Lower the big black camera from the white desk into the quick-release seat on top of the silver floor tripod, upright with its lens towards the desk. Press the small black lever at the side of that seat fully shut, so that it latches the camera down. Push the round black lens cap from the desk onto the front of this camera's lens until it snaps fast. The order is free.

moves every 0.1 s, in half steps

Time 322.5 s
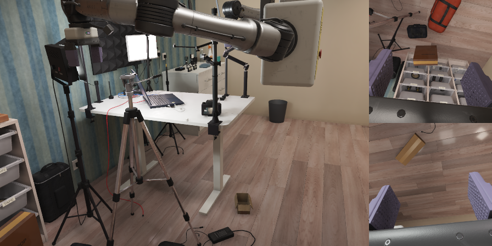C519 R559523623500600500545500589094e626494667 L414523483500600500455500411094e480490436

R500500500500500500482 L500500500500500500472
R507502507 L508510497500506500500
R519508519 L518524496500516500500
R532512532500502500500 L528538492500526500500
R541514543 L534546491500532500500
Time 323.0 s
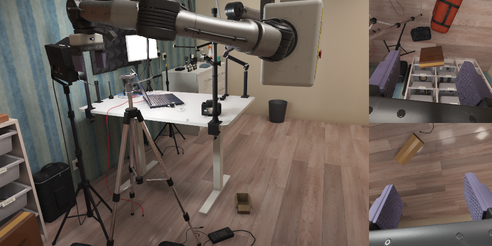C519 R564525628500600500545500589080e632497667 L418529482500600500443500418072e481493432

R544516548500502500500 L539548490500536500500
R544520548 L539550490500536500500
R541526547502502499500 L539550490500536500500
R537534548 L539550490500536500500
R525546541500502500500 L537550491501536497500
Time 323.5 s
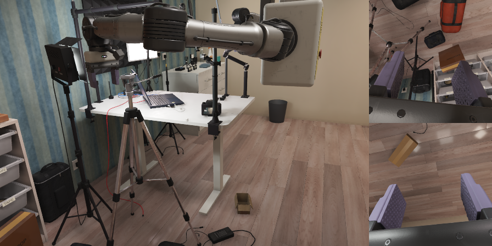C519 R575532641500600500547500588076e649507664 L429543479500600500419500442066e485499421

R511556533500502500500 L537550491501536497500e517516471
R502562529500502500500 L539550490500536500500e516510473
R500564526 L538548488500536500500e516516473
R500566526 L539550490500536500500e518520472
R499564524 L539550490500534500500
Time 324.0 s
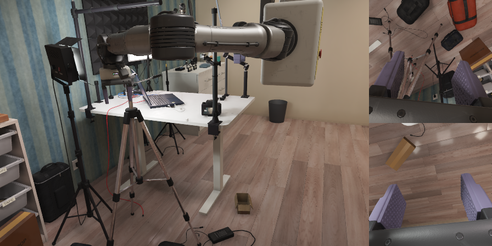C519 R575550649500600500548500588076e655511661 L439557477500600500404500472066e490504414

R499566524500502500500 L539550490500534500500
R499566524 L537550491500536500500
R500566526 L537552491500536500500
R500564526 L539550490500536500500
R499564524500502500500 L538550488500536500500
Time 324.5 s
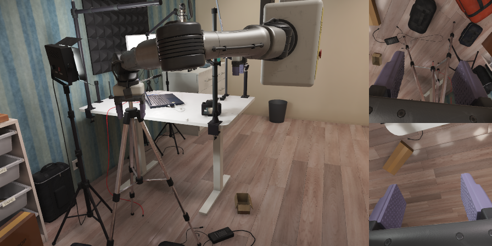C519 R575568656500600499549500587076e656513661 L450570474500600500400500506066e494509408

R499564524 L538550488500536500500
R499564524 L537548491502534499500
R499564524 L540550492501536497500
R499564524503502501500 L539550490500536500500
R497564525 L539550490500534500500
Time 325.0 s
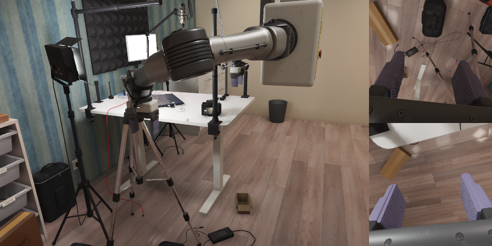C519 R575586662500600500550500587076e653514662 L460584472500600500408500539066e498513404

R499566524 L539550490500536500500
R499564524 L536550490500536500500
R500562526 L536548490500536500500e506504494
R499560524500502500500e470504512 L539548490500536500500
R498554520e471502511 L535544492500532500500
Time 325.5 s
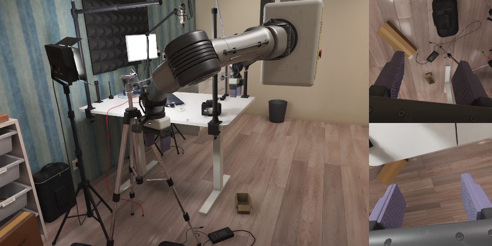C519 R574603669500600500551500586076e645515665 L471597469500600500426500567066e500515402

R499544517e475502509 L531540493500526500500
R500528512 L518526496500518500500
L508510497
R500502500
hold
hold
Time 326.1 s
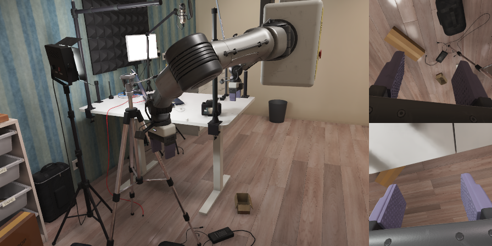C519 R574608671500600500551500586076e642516666 L474602468500600500434500575066e501517402

hold
Re505508497
hold
Re508512495
hold
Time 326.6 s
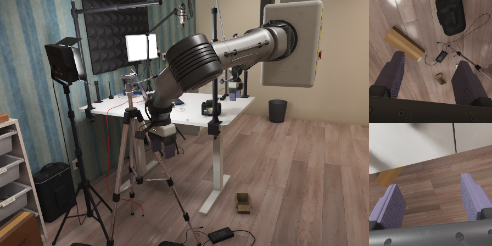C519 R574608671500600500551500586076e643518665 L474602468500600500434500575066e501517401

Re507512496 Le501500502
hold
Re507510496
hold
Re507512496
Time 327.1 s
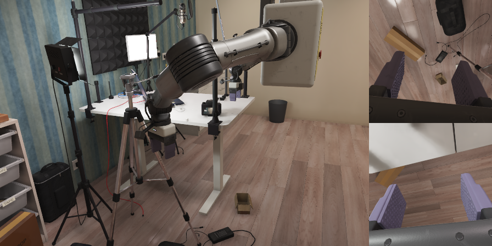C519 R574608671500600500551500586076e644520665 L474602468500600500434500575066e501517401

hold
Re504512495
hold
Re507512496
hold
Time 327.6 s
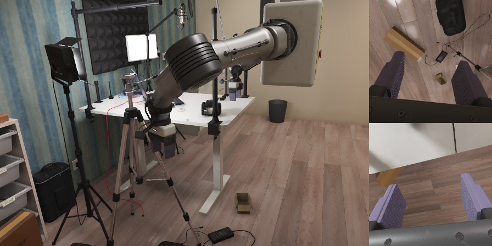C519 R574608671500600500551500586076e646523664 L474602468500600500434500575066e501517402

R500500500e507514496
Re508516495
hold
Re507512496
Re510518494
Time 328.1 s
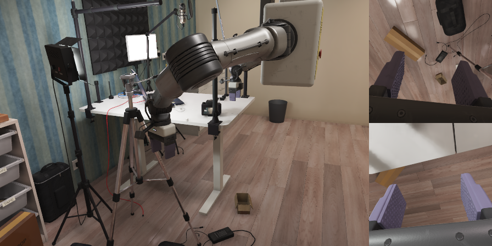C519 R574608671500600500551500586076e647526663 L474602468500600500434500575066e501517402

Re507522493
Re506518494
Re507520493
Re508528490
Re511530488
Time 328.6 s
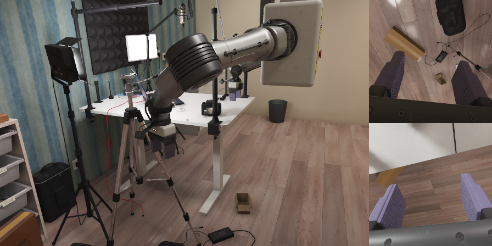C519 R574608671500600500551500586076e650532661 L474602468500600500434500575066e501517401

Re510534486
hold
hold
Re501506497 L500500500
hold
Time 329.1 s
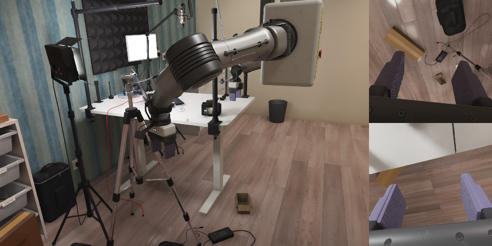C519 R574608671500600500551500586076e651537659 L474602468500600500434500575066e501517401

hold
hold
R500500500 B504500497
B513500489
B526500479
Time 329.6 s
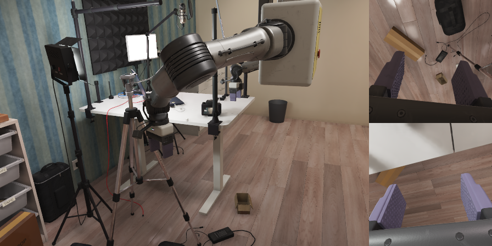C519 R575608672500600500553500585076e651537659 L471602472500600500435500576066e498517404

B538500470
B548501462
B555503456
B561506451
B563508449
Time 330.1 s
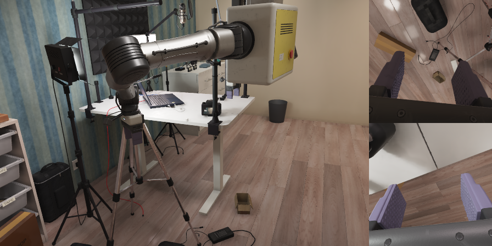C519 R573608687500600500565500576076e647537662 L438602506500600500448500586066e458517432

B563510449
B560512451
B555513455
B547513461
B537512468
